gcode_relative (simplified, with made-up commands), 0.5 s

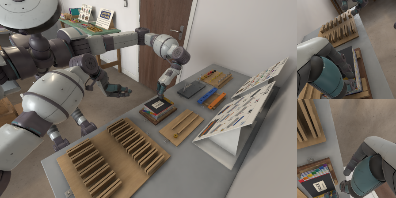R 496 216 144, 59 74 -33, -56 7 -83, 4, tips 21 41 153, 24 76 154, 9 54 93. L 587 419 73, -2 -5 -100, -11 99 -5, 6, tips 30 -43 151, 33 -65 153, 9 -76 153. Base. Camera 948 -196 584, -47 63 -62, 77 64 6

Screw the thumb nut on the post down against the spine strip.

T2 G91 G1 X0.0 Y0.0 Z0.0 A0.0 B0.0 C0.0 S29.2
T2 M100 (thumb) -8.0 7.4 2.5
T2 M100 (index) 0.7 -12.5 1.1
T2 M100 (middle) 0.0 -1.8 1.1
